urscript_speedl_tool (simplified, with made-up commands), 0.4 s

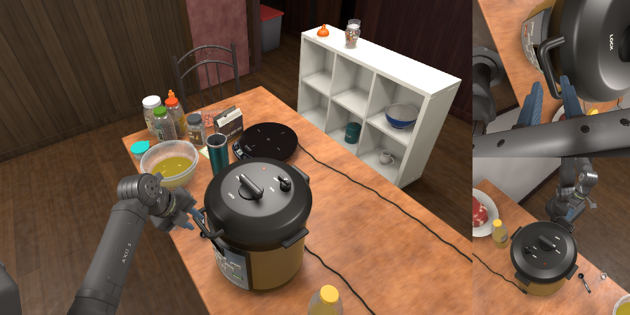R -172 718 547, 38 88 27, 73 -47 50, 28. Camera 1115, -5 67 74, 100 8 0

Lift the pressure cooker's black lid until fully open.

speedl(in_tool([0.001, -0.002, 0.004, 0.00, -0.01, 0.00]), a=5)
rq_move(191)
